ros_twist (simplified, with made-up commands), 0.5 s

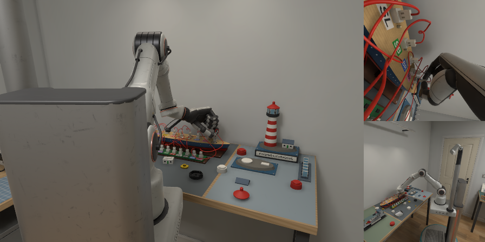R 727 -226 94, -19 -77 -60, 93 -33 12, 0, tips 24 54 154, 26 77 157, 9 64 88, -15 61 79, -32 60 71. Base. Camera -491 -192 534, 95 11 -29, 11 -99 -2

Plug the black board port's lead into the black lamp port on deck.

twist: {linear: {x: 0.003, y: 0.002, z: -0.014}, angular: {x: -0.15, y: -0.06, z: -0.02}}
gripper: {position: 0.000}
thumb: {thumb_x: 0.001, thumb_y: -0.001, thumb_z: -0.002}
index: {index_x: 0.000, index_y: 0.000, index_z: -0.002}
middle: {middle_x: 0.000, middle_y: 0.000, middle_z: 0.000}
ring: {ring_x: 0.000, ring_y: 0.000, ring_z: 0.000}
little: {little_x: 0.000, little_y: 0.000, little_z: 0.000}
cmd_vel: {linear: {x: 0.000, y: 0.000}, angular: {z: 0.000}}
